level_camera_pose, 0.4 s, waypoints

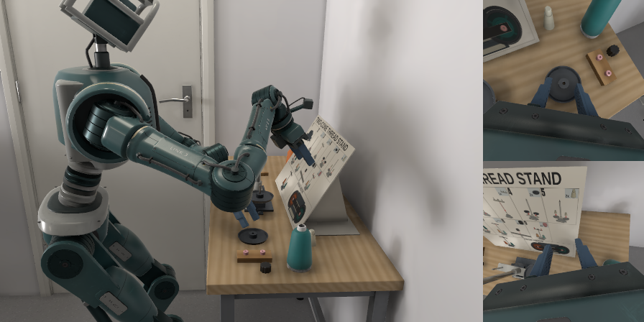R 178 361 1071, 54 81 23, 38 0 -92, 44. L 29 542 1048, 49 80 -34, -58 0 -82, 44. Base. Camera 594, 0 33 94, 100 -1 0
R545590518554581523538500408044 L507636512549580466442500418044 B500500500

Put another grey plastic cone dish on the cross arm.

L508636510549580466442500418044
